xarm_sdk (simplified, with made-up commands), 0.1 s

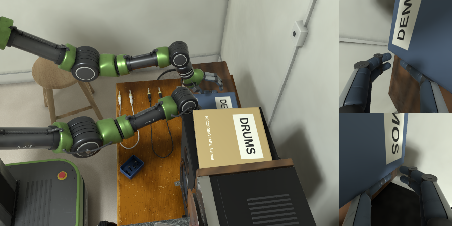R 870 -51 169, 85 -8 -51, 52 8 85, 17, tips 0 -18 145, 12 17 146, -12 17 146. L 883 159 168, 85 -15 -51, -52 -7 -85, 18, tips 0 18 145, 12 -17 147, -12 -17 147. Camera 574 -789 1291, 7 60 -79, 99 -12 0
right.set_servo_cartesian([869.9, -51.1, 169.0, 121.2, 6.5, 88.5])
right.set_gripper_position(116)
right.move_thumb(0.0, -17.7, 145.3)
right.move_index(11.5, 16.6, 146.4)
right.move_middle(-11.5, 16.6, 146.4)
left.set_servo_cartesian([883.1, 159.0, 168.3, -121.0, -7.7, -95.1])
left.set_gripper_position(118)
left.move_thumb(0.0, 17.8, 145.4)
left.move_index(11.5, -16.8, 146.8)
left.move_middle(-11.5, -16.8, 146.8)

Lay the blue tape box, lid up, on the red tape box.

right.set_servo_cartesian([870.1, -47.9, 169.0, 121.2, 6.0, 88.0])
right.set_gripper_position(109)
right.move_thumb(0.0, -17.2, 145.3)
right.move_index(11.5, 17.3, 147.0)
right.move_middle(-11.5, 17.3, 147.0)
left.set_servo_cartesian([882.7, 155.4, 168.1, -121.0, -8.2, -94.8])
left.set_gripper_position(119)
left.move_thumb(0.0, 17.2, 145.5)
left.move_index(11.5, -17.2, 146.1)
left.move_middle(-11.5, -17.2, 146.1)
